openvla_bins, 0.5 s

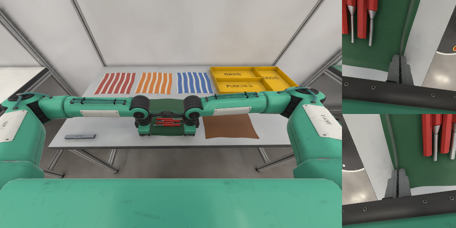R 82 102 604, -1 61 79, 0 -79 61, 2. L -118 101 605, 0 61 79, 2 79 -61, 2. Base. Head 0 52. Camera 1353, 0 -61 -79

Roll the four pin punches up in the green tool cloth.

128 127 129 128 128 128 7 128 127 129 128 128 128 0 128 128 128 128 128
